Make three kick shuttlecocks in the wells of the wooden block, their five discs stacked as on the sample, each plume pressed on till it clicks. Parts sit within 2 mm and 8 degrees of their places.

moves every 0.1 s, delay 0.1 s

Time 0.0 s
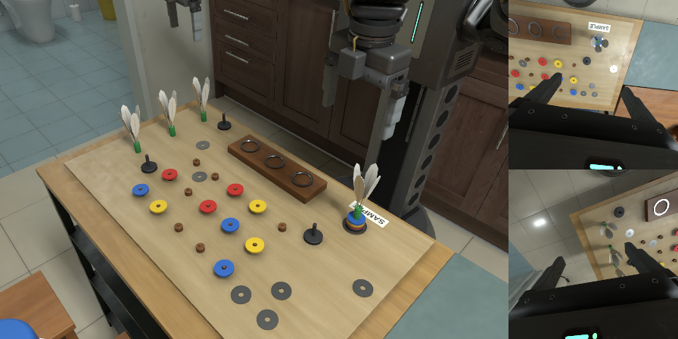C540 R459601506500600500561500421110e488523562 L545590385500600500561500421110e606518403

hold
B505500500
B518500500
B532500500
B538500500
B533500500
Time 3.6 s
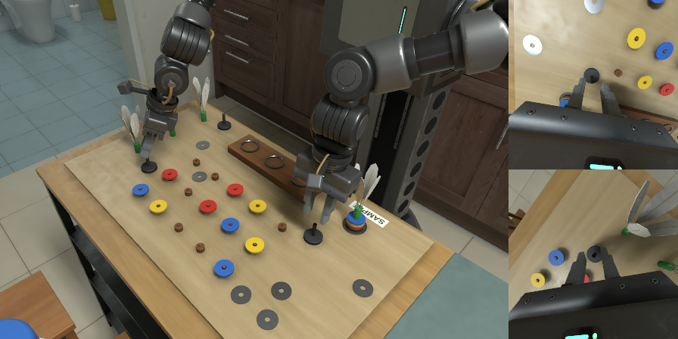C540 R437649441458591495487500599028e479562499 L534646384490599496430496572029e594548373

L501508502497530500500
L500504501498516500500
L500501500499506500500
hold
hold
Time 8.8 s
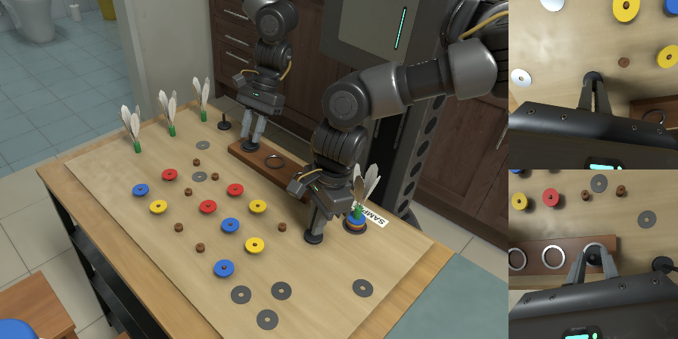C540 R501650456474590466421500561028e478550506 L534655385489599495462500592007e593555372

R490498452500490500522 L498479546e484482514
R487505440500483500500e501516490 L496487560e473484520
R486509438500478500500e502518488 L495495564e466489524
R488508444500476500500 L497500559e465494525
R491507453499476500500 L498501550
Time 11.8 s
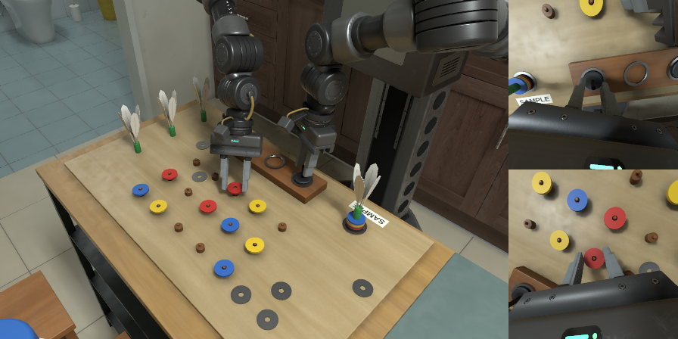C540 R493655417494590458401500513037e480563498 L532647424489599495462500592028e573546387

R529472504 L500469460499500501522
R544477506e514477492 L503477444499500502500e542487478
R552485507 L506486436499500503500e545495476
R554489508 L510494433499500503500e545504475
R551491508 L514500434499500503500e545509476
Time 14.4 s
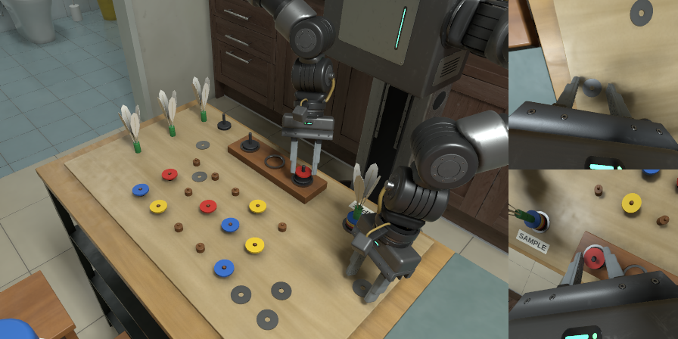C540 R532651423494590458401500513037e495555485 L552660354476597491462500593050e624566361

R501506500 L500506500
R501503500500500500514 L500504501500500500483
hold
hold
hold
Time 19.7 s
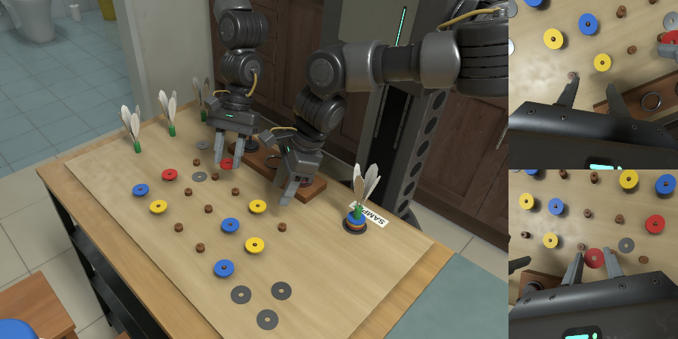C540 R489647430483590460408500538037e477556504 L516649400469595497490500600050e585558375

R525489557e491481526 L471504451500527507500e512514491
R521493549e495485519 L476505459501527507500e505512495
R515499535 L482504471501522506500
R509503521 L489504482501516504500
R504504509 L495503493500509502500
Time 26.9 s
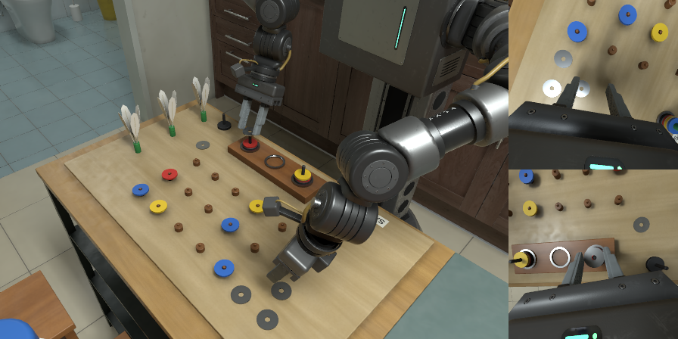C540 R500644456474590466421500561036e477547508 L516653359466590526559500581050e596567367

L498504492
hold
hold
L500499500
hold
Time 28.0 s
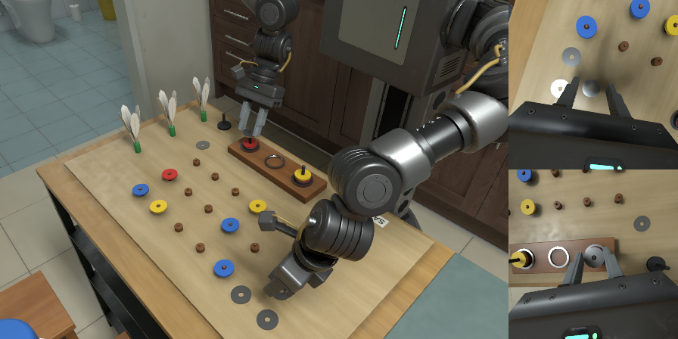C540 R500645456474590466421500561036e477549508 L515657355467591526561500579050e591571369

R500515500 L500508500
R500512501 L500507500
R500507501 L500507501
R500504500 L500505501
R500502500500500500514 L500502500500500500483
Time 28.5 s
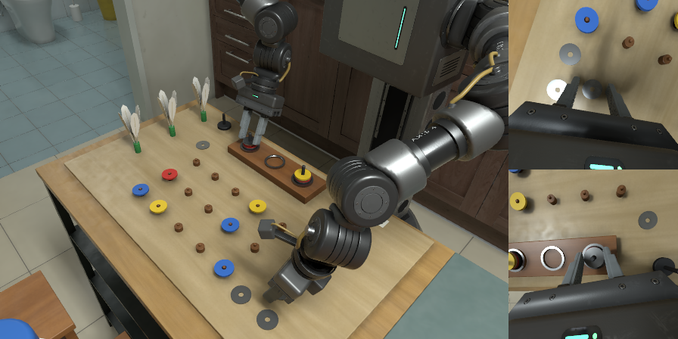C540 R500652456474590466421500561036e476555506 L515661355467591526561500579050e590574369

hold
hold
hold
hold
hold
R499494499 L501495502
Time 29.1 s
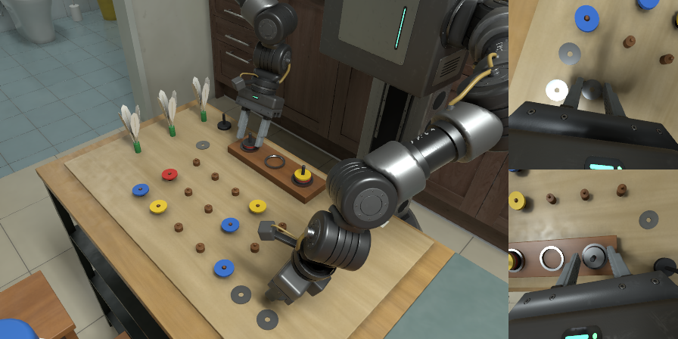C540 R500652456474590466421500561050e476555506 L515661355466591526561500579036e590574369

R497485496 L502485505
R486483485500499500500 L504478519
R471490469500498500500e494500510 L509478542e523478492
R459499457500496500500e493509507 L513482559e528480491
R453503452500494500500e495514501 L515485566e524485494
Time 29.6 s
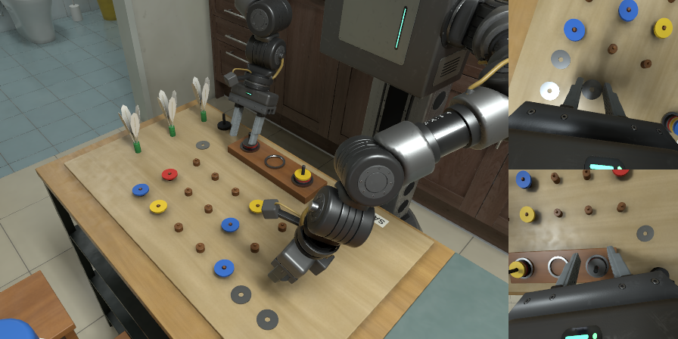C540 R495647449474590466420500560050e475552509 L517654364466591525561500580036e596567367

R452504450500493500500e498516495 L515487567e518490496
R451504450499493500500e503516488 L515486568e509490499
R452505451499492500500 L515487568e502490501
R452504450499492500500 L515487568e494490504
R455505452499493501500 L515488565e490490505
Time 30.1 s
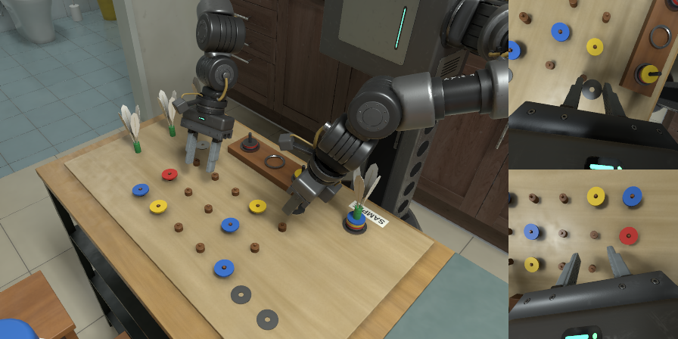C540 R470649424479591464413500550050e475560504 L524647398466591525560501580036e604561366

R461505458499493501500 L513490556e485490507
R470504467499493501500 L510495544e484493507
R480504478499495501500 L506500529
R489504487500497501500 L504503517
R496502494
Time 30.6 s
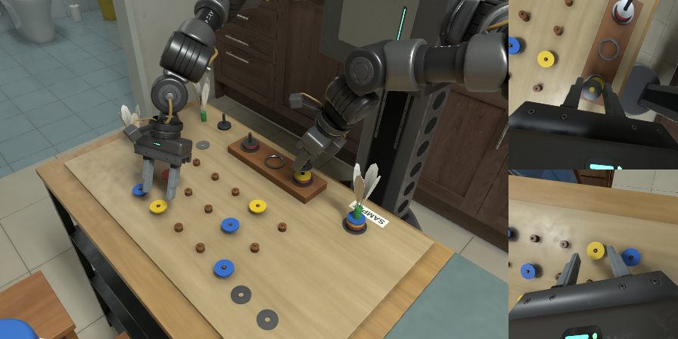C540 R452651404484591461408500539050e487573488 L530643424466591525561500580036e597557369

hold
hold
hold
R500502500 L499501501
R500504499 L499503501
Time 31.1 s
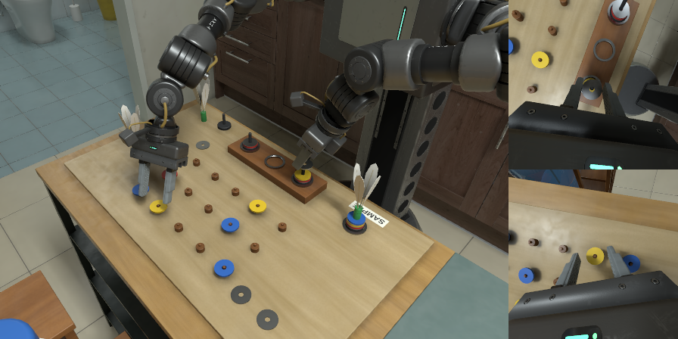C540 R451652403483591461408500538050e490575486 L531644426466591526561500579036e596557369

R500507499 L499506501
R500508500 L500508500
R500509500 L500509500
R500508500 L500509500
R501508500 L500509500
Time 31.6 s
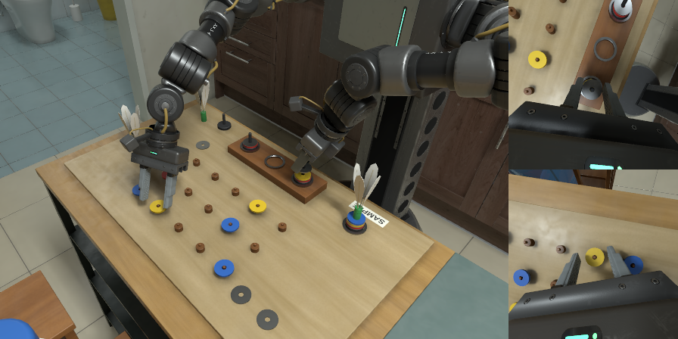C540 R450655403483591461408500538050e491577485 L530647426466591526561500579036e595560369

R500507500 L500508500
R500505500 L500506500
R500503500500500500483 L500503500500500500514
hold
hold
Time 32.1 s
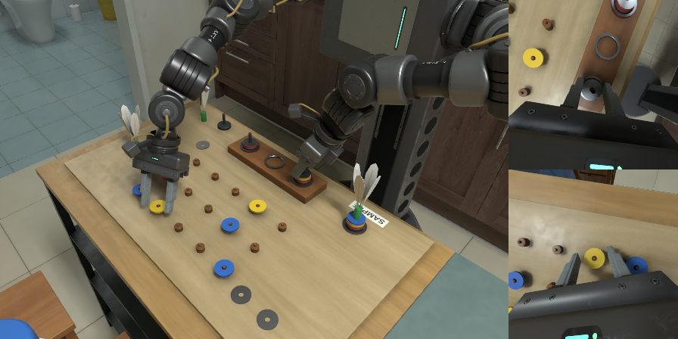C540 R451658403483591461408500538048e491580485 L530651426467591526561500579036e594563369

hold
R500498501 L500498500
R502490503 L500490500
R506482507500500500495 L499481498
R518482519e472473528 L492477488500499500500
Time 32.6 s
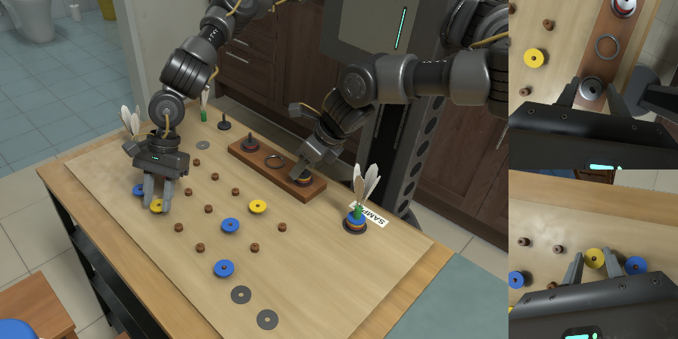C540 R451657403483591461408500538037e490578486 L530649426467591526561500579050e595562369

R529485530500500499500e463478540 L484479478500498500500
R537486538e463482545 L476484467500497500500
R542489544 L470491457500496500500
R547490549 L466498449500495500500e495500502
R549490550 L464503447500494500500
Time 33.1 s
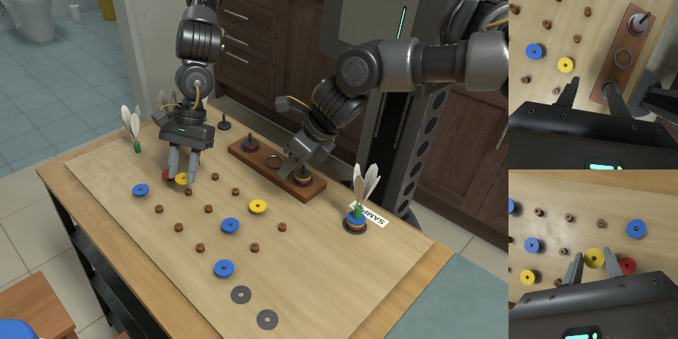C540 R466649419483590460408500539037e474567504 L521640413466591525558500582050e597557369

R549490551 L463505447500493500500
R548491551 L464509447499493500500
R545492548501500500500e497483513 L464512448499494501500
R541494543e501483506 L464515449499494501500
R533498535e503487501 L467516452499494501500
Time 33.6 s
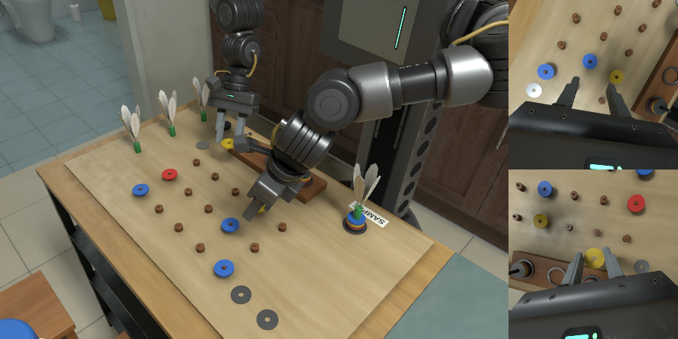C540 R490643444483590460408500538037e468559518 L502643385463591521548499588050e588561372

R522503523 L472515459499494500500
R512505513 L478514469499494500500
R506504506 L484512480499495501500
L491509489
R501500500 L497504495500498500500
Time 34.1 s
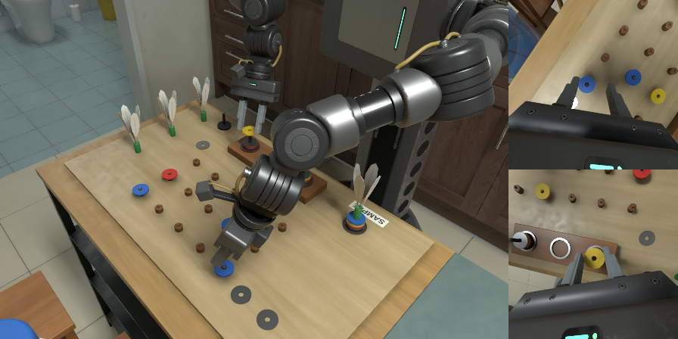C540 R500644455483590461408500538037e469556517 L489650366461591517539500592050e574570380

L500501499500499500500
hold
hold
R500501500 L499502500
R500503501 L499504500
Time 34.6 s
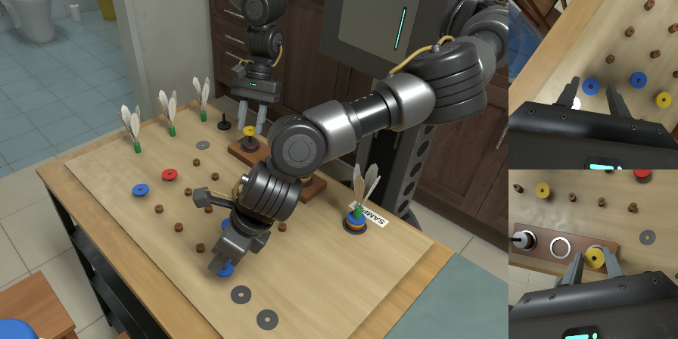C540 R501644455483591461408500538037e469556517 L488651365461591516538500592050e573571380

R500506501 L499507500
R500508500 L499509500
R500511500 L500509500
R500514500 L500508500
R500513500 L500508500
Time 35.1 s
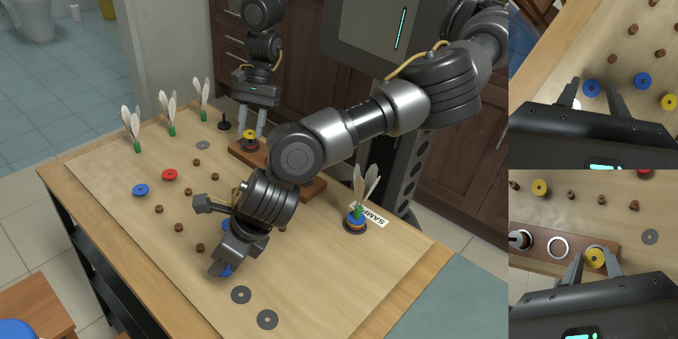C540 R501648455483591461408500538037e468560516 L488655365461590516538500592050e571574381

R500509500 L500508501
R500505500 L500506500
R501503500500500500513 L500503500500500500482
hold
hold
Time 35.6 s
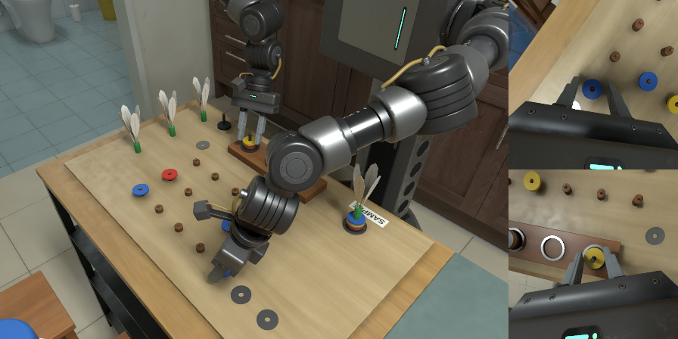C540 R501652455483591461408500538037e468563516 L488659365461591516538500592050e571576381

hold
R500498500 L500498500
R500492501 L502489503
R500485504500501500500 L507481509
R500485519501505499500 L519479526
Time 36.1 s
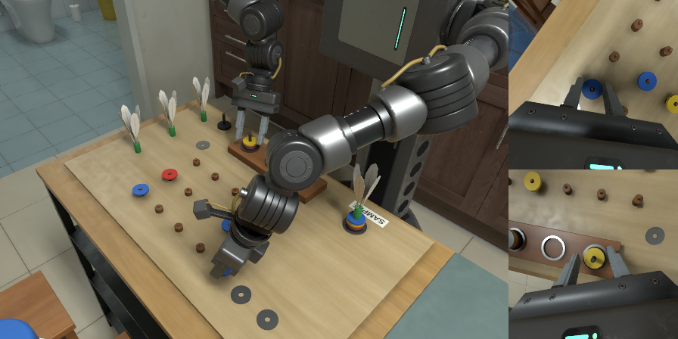C540 R501651455483591461408500539050e468562516 L488657365461591517538500592037e572575381

R499490536502511499478 L532482544e541483475
R493497547504519498500e499482511 L539486555e543488476
R485501550505524497500e502477512 L540488558
R475503547505527496500e500477519 L540490559
R469503541505527496500e494486527 L540490559
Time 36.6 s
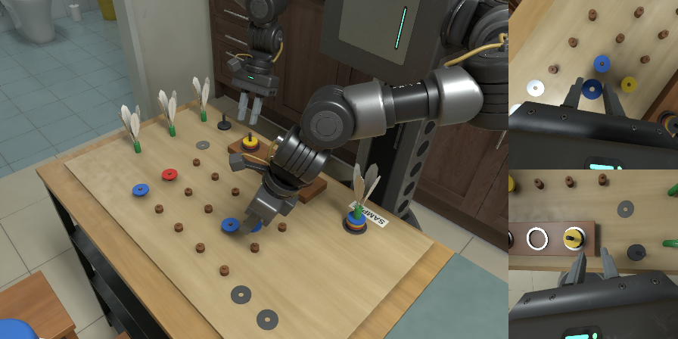C540 R498647473478593470420500560028e468553521 L503648387460590516538501593037e590567370

R469502531504527496500e492495526 L541490559
R471502522504527495500e494498521 L540490558
R479503513503522496500 L537492552
R487504507502516497500 L532495544
R494503503501508499500 L522500532
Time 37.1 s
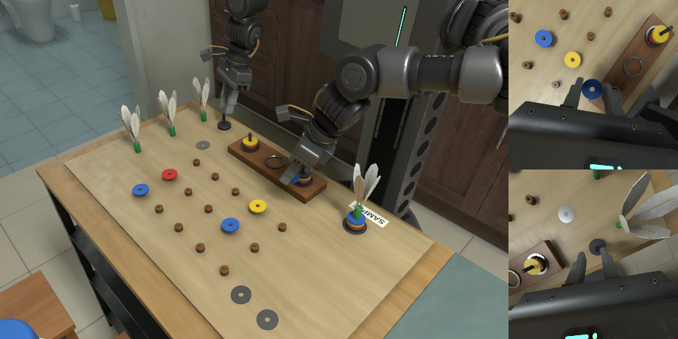C540 R483648488475596487455501589028e465549533 L523643416460590516538501592037e597562368

L513504520
L506504510
R500500500500500500500 L503502503
hold
L500500500
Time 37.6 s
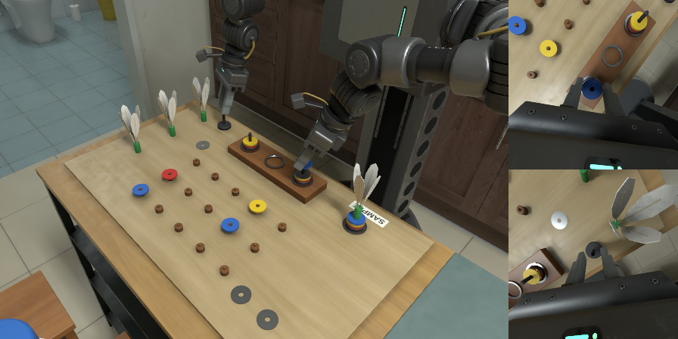C540 R482649488476596490462500592028e464550534 L530644426461590516538500592037e594561369

hold
hold
R501502499 L500501500
R501505499 L500503500
R501508499 L500506500
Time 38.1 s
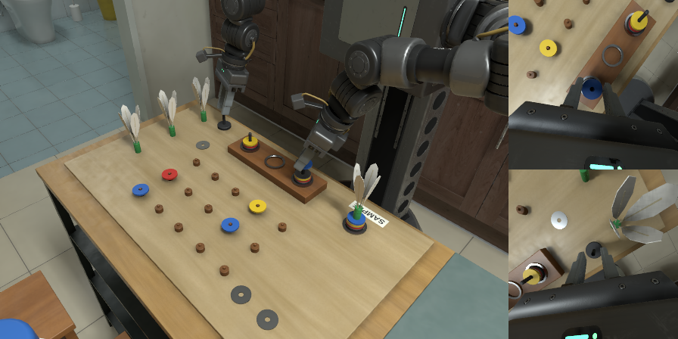C540 R482649488476596490462500592028e464550533 L530644426461590517538500592037e594562369

R500510500 L500508500
R500511500 L500508500
R500510500 L500508500
R500509500 L500508500
R500508500 L500508500
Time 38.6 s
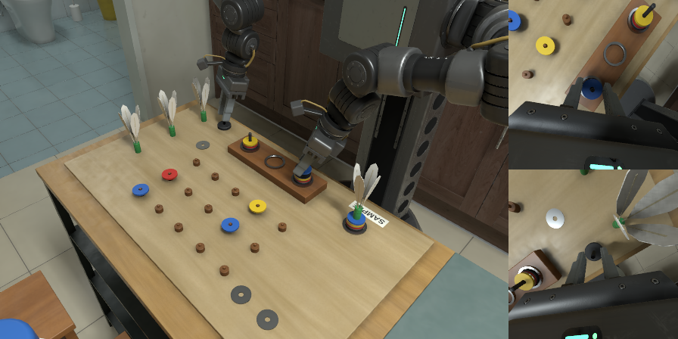C540 R482654488476596490462500592028e463554532 L530648426461590517538500592037e594565369

R500506500 L500505500
R500503500500500500479 L500503500500500500513
R500501500
hold
hold
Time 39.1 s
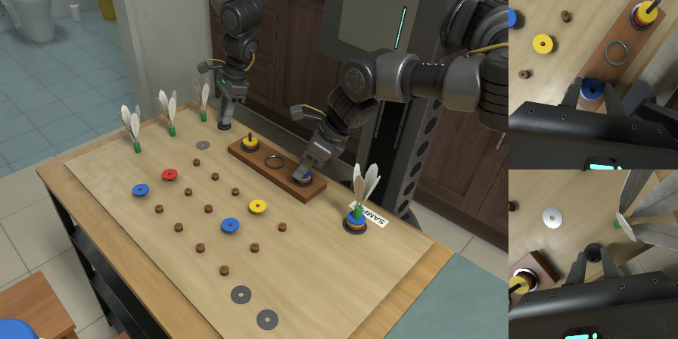C540 R482657488476596490462500592028e463556531 L530650426461590517538500592048e593567369

hold
hold
hold
hold
R501498500 L500498500
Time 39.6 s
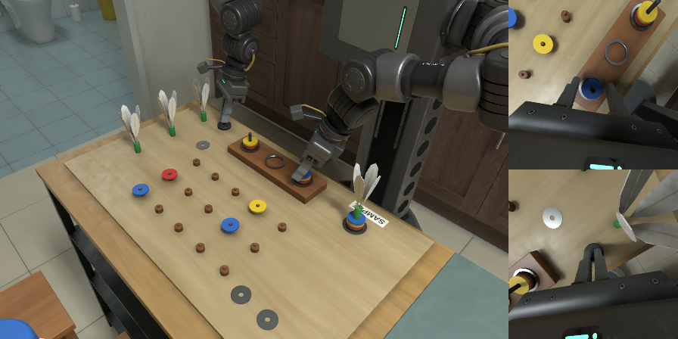C540 R482657488476596490462500592007e463557531 L530650425461590517538500592050e593567369

R502490500 L499489499
R507482498 L496480494e504482502
R527482492500496500500 L483478479
R547487485500491500500 L469480462
R556493475501485500500e527489447 L463486449500500500500
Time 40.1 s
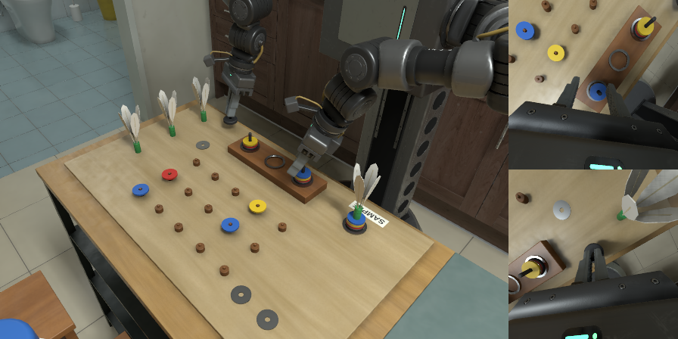C540 R492650485476596488456501590007e468550523 L523642417461591516538500592050e596561369

R554495466501481500500e532490446 L463492444
R549495458500478500500e531493453 L464497442
R539495451500478500500e526499463 L468502442
R528495443500478499500e520504472 L471508440
R517496439500479499500e515506479 L474513438
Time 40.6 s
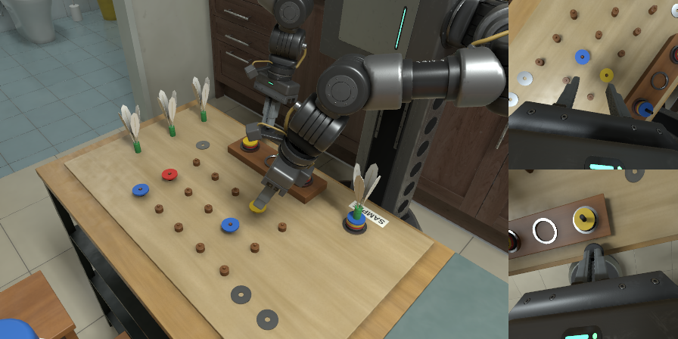C540 R514648465481596482429499570007e481548503 L507640390461591517538499592050e594562369

R507497444499479499500e509507487 L478518437
R501498453499479500500 L483522440
R497502468499482500500 L486522447
R497506481499487500500 L490521456
R498505492 L494518470
